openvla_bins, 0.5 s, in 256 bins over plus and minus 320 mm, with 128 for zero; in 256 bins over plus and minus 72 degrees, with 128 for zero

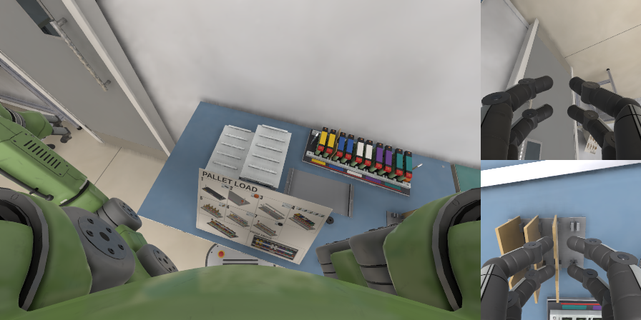R 638 254 659, -1 46 89, -95 -28 13, 14, tips 18 -15 146, 18 15 147, -18 15 147, -18 -15 147. L -519 -61 532, -32 7 94, -76 57 -30, 17, tips 18 16 146, 18 -17 147, -18 -17 146, -18 16 146. Base. Head 0 62. Camera 824, 0 -47 -88

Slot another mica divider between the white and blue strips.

129 131 128 128 128 128 27 128 128 128 128 128 128 128 128 128 128 128 128 128 128 128 128 128 128 34 128 128 128 128 128 128 128 128 128 128 128 128 128 128 128 128 128
